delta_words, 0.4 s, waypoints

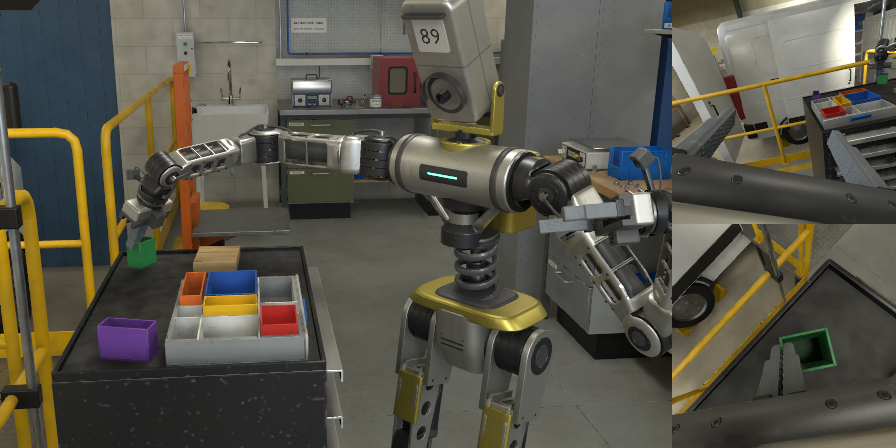R -463 504 1669, -44 86 25, 49 0 87, 2. L 332 300 1103, -100 7 -5, -2 41 91, 110. Base. Camera 586, 0 27 96, 100 0 0

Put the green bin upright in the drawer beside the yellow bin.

R right 30 up 40 near 50 tipaway 0 close 2 L right 1 B500500500
